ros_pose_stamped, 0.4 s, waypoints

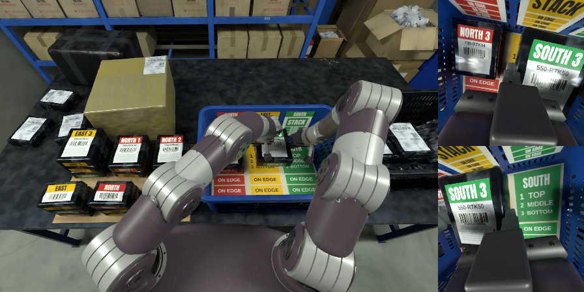R 526 -324 159, 36 16 -92, 7 -99 -15, 0. L 537 -159 161, 37 7 -93, 1 -100 -7, 0. Base. Head 0 55. Camera 16 -4 890, 57 0 -82, 0 -100 0
right_pose: {position: {x: 0.5263, y: -0.3245, z: 0.1590}, orientation: {x: -0.979, y: -0.022, z: -0.187, w: 0.079}}
right_gripper: {position: 0.0000}
left_pose: {position: {x: 0.5369, y: -0.1590, z: 0.1613}, orientation: {x: -0.981, y: 0.001, z: -0.188, w: 0.036}}
left_gripper: {position: 0.0000}
base: {forward: 0.0000, left: 0.0000, turn_left: 0.000}
head: {pan: 0.002, tilt: 0.963}

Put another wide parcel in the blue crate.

right_pose: {position: {x: 0.5248, y: -0.3187, z: 0.1591}, orientation: {x: -0.978, y: -0.025, z: -0.186, w: 0.088}}
left_pose: {position: {x: 0.5379, y: -0.1643, z: 0.1648}, orientation: {x: -0.981, y: -0.001, z: -0.192, w: 0.028}}
base: {forward: 0.0011, left: -0.0058, turn_left: 0.001}
